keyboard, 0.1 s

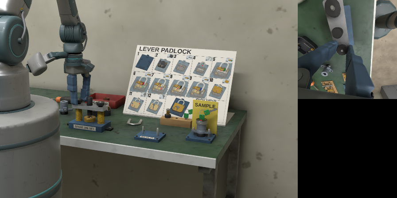R -262 419 1606, 1 100 -1, -73 0 -69, 28. Base. Camera 518, 0 25 97, 100 -1 0

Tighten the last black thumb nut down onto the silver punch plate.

> a1 w1 e7 z15
